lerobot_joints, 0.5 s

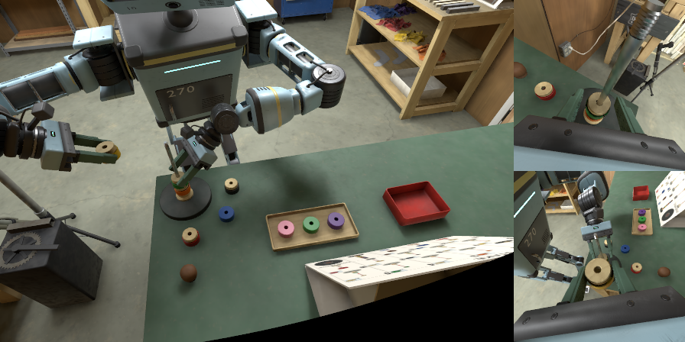R joints 122 70 -76 102 -38 83 -63, 444 -258 275, -14 78 -61, 99 17 0, 44. L joints 112 20 -93 114 -115 38 23, 423 -134 117, 13 -78 -62, -99 -16 0, 57. Torso joints 386. Camera 992 -92 709, -63 21 -75, 36 93 -3
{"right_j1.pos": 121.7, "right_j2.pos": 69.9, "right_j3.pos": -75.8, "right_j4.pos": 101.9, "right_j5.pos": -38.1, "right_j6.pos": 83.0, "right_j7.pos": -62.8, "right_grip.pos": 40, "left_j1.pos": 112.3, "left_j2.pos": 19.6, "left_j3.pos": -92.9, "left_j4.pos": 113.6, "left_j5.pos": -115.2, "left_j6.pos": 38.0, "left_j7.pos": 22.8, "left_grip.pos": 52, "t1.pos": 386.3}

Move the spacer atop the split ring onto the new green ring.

{"right_j1.pos": 121.6, "right_j2.pos": 69.9, "right_j3.pos": -75.8, "right_j4.pos": 101.9, "right_j5.pos": -38.1, "right_j6.pos": 83.1, "right_j7.pos": -62.9, "right_grip.pos": 26, "left_j1.pos": 112.3, "left_j2.pos": 19.6, "left_j3.pos": -92.9, "left_j4.pos": 113.6, "left_j5.pos": -115.1, "left_j6.pos": 37.9, "left_j7.pos": 22.7, "left_grip.pos": 25, "t1.pos": 386.3}
